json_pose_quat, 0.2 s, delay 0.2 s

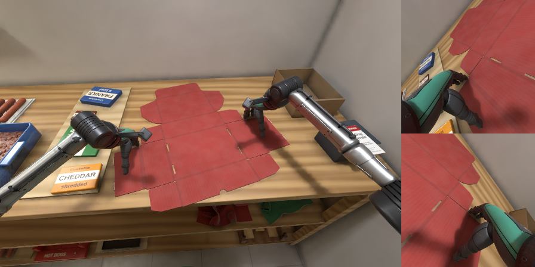R 610 -174 870, -8 -12 -99, 93 35 -12, 96, tips 15 -12 123, 21 106 124, 4 113 124, -13 107 122, -28 104 102. L 445 246 870, -13 6 -99, -99 -7 12, 96, tips 15 12 123, 21 -106 124, 4 -111 124, -13 -107 122, -28 -104 102. Base. Head 3 43. Camera 117 4 1344, 68 3 -73, 5 -100 0
{"right": {"position": [0.610, -0.174, 0.870], "rotation": [0.001, -0.564, -0.823, 0.072], "gripper": 0.096, "thumb": [0.015, -0.012, 0.123], "index": [0.021, 0.106, 0.124], "middle": [0.004, 0.113, 0.124], "ring": [-0.013, 0.107, 0.122], "little": [-0.028, 0.104, 0.102]}, "left": {"position": [0.445, 0.246, 0.870], "rotation": [0.021, 0.729, -0.681, -0.067], "gripper": 0.096, "thumb": [0.015, 0.012, 0.123], "index": [0.021, -0.106, 0.124], "middle": [0.004, -0.111, 0.124], "ring": [-0.013, -0.107, 0.122], "little": [-0.028, -0.104, 0.102]}, "base": [0.000, 0.000, 0.000], "head": [0.045, 0.745]}

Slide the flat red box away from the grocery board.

{"right": {"position": [0.598, -0.180, 0.864], "rotation": [0.009, -0.563, -0.823, 0.082], "gripper": 0.092, "middle": [0.005, 0.102, 0.127]}, "left": {"position": [0.433, 0.241, 0.868], "rotation": [0.028, 0.728, -0.681, -0.073], "middle": [0.005, -0.105, 0.125]}}
